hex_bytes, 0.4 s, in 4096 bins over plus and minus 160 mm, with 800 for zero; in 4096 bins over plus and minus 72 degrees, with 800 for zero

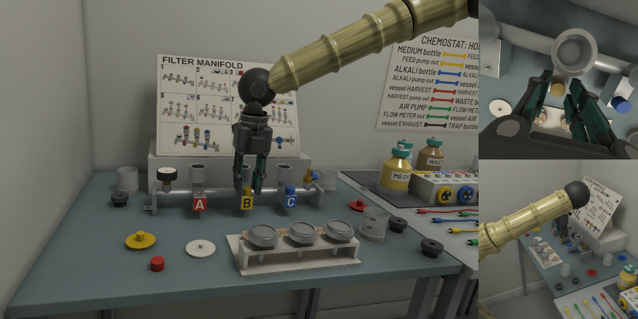R 42 274 691, -1 100 0, 98 1 21, 32. Camera 362, 2 29 96, 100 -8 0

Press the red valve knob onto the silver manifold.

8007FF8008008007FFB6C
